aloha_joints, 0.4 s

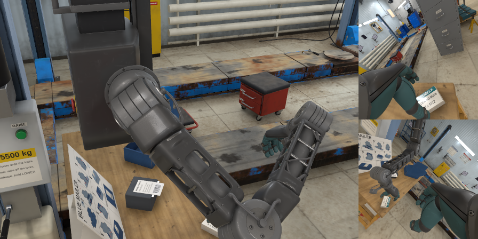R joints 34 46 -35 109 87 -82 -59, 463 -168 1238, 11 3 -99, -16 99 1, 43, tips 15 18 124, 21 75 125, 4 76 125, -13 76 122. L joints 25 5 -87 77 -7 -93 118, 347 -32 920, 0 0 -100, -82 -57 0, 80, tips 15 1 124, 21 -94 125, 4 -94 125, -13 -94 122. Torso joints 652. Base. Camera -95 -887 1879, 28 81 -51, 95 -32 1
[0.438, 0.085, -1.521, 1.348, -0.123, -1.615, 2.065, 0.84, 0.015, 0.001, 0.124, 0.021, -0.094, 0.125, 0.004, -0.094, 0.125, -0.013, -0.094, 0.122, 0.597, 0.809, -0.609, 1.902, 1.523, -1.439, -1.038, 0.45, 0.015, 0.018, 0.124, 0.021, 0.075, 0.125, 0.004, 0.076, 0.125, -0.013, 0.076, 0.122, 0.652, 0.000, 0.000, 0.000]

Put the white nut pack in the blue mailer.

[0.434, 0.073, -1.521, 1.310, -0.126, -1.589, 2.070, 0.84, 0.015, 0.001, 0.124, 0.021, -0.094, 0.125, 0.004, -0.094, 0.125, -0.013, -0.094, 0.122, 0.597, 0.809, -0.609, 1.902, 1.523, -1.439, -1.038, 0.44, 0.015, 0.018, 0.124, 0.021, 0.076, 0.125, 0.004, 0.076, 0.125, -0.013, 0.076, 0.122, 0.652, 0.000, 0.000, 0.000]
